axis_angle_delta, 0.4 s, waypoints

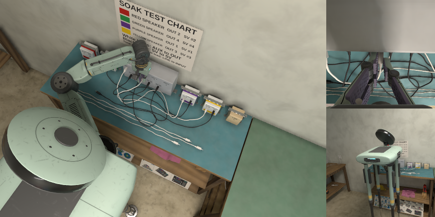R 699 69 114, 3 0 -100, 4 -100 0, 10. Base. Camera 88 -270 1225, 41 13 -90, 44 -90 7

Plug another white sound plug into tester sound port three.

position: 1.3 0.0 0.0; rotation: 0.04 -0.98 0.20 0.3; gripper: 0.0
base: 0.0 0.0 0.0
